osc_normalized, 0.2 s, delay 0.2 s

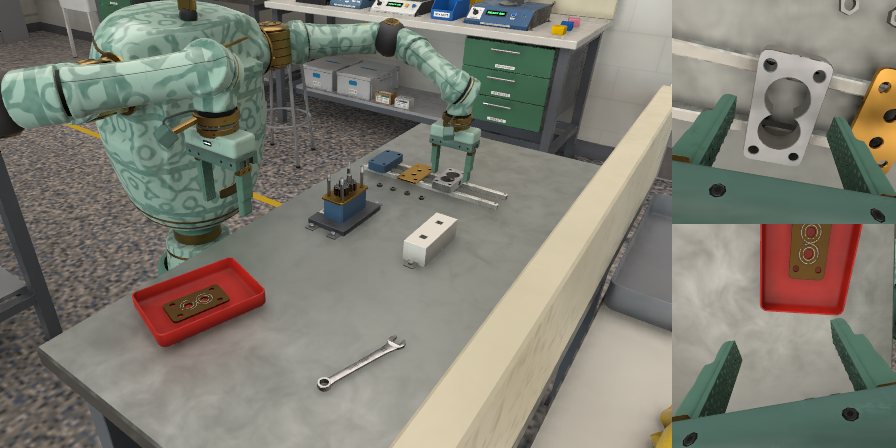R 450 -243 212, 0 0 -100, -100 -4 0, 74. L 527 398 46, 0 0 -100, -100 -4 0, 75. Base. Camera 1075 -732 629, -54 67 -51, 78 63 0

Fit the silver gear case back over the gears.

[0.000, 0.000, 0.000, 0.000, 0.000, 0.000, -0.34, -0.001, 0.000, -0.010, 0.000, 0.000, 0.000, -0.37, 0.000, 0.000, 0.000]
